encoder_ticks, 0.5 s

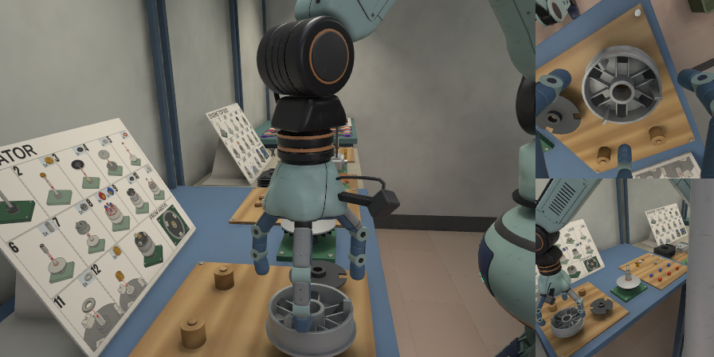R joints -58 29 101 -9 45 13, 261 426 101, 0 0 -100, 64 77 1, 120, tips 0 -68 146, 59 34 147, -59 34 146. Torso joints 287. Base. Camera 97 789 342, 48 -83 -27, -87 -49 -4
1393,2383,3200,1951,2565,2200,120,0,-68,146,59,34,147,-59,34,146,287,0,0,2048

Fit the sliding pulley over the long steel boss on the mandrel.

1398,2418,3222,1942,2509,2207,120,0,-67,147,59,34,146,-59,34,146,287,0,0,2048
